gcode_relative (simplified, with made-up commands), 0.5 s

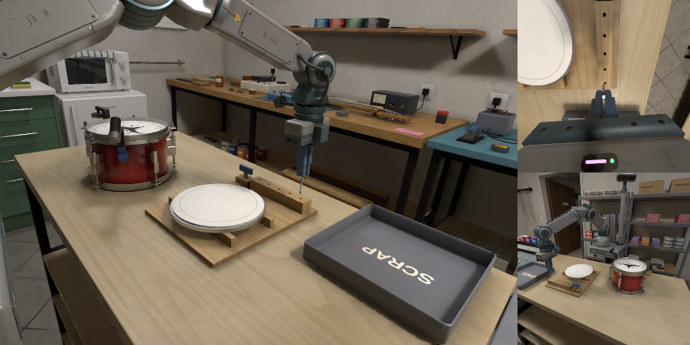R 724 -34 115, 0 -1 -100, 99 16 0, 5. Base. Camera 198 -491 381, 60 70 -37, 77 -63 6

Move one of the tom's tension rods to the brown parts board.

G91 G1 X3.2 Y-0.2 Z-16.3 A0.0 B0.0 C0.0 S0.0
